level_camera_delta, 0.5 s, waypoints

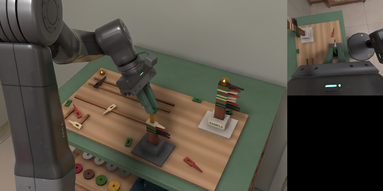R -5 633 670, 39 88 -26, -54 -1 -84, 15. Base. Camera 1655, -3 66 75, 100 4 0

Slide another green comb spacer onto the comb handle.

R500547500500500500510
